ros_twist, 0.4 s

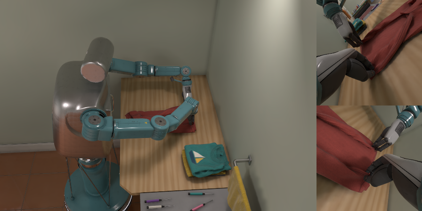R 609 27 808, 9 -24 -97, 27 94 -21, 0, tips 17 43 122, 22 58 125, 4 56 124. L 612 197 785, 0 0 -100, -10 99 0, 0, tips 17 -42 123, 22 -55 125, 4 -53 123. Base. Camera 230 -1205 2220, 10 70 -71, 99 -13 2

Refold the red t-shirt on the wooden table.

right_twist: {linear: {x: 0.005, y: 0.021, z: -0.020}, angular: {x: -0.11, y: -0.06, z: -0.05}}
right_gripper: {position: 0.000}
right_thumb: {thumb_x: 0.000, thumb_y: 0.000, thumb_z: 0.000}
right_index: {index_x: 0.000, index_y: 0.000, index_z: 0.000}
right_middle: {middle_x: 0.000, middle_y: 0.000, middle_z: 0.000}
left_twist: {linear: {x: 0.000, y: 0.000, z: 0.000}, angular: {x: 0.00, y: 0.00, z: 0.00}}
left_gripper: {position: 0.000}
left_thumb: {thumb_x: 0.000, thumb_y: 0.000, thumb_z: 0.000}
left_index: {index_x: 0.000, index_y: 0.000, index_z: 0.000}
left_middle: {middle_x: 0.000, middle_y: 0.000, middle_z: 0.000}
cmd_vel: {linear: {x: 0.000, y: 0.000}, angular: {z: 0.000}}
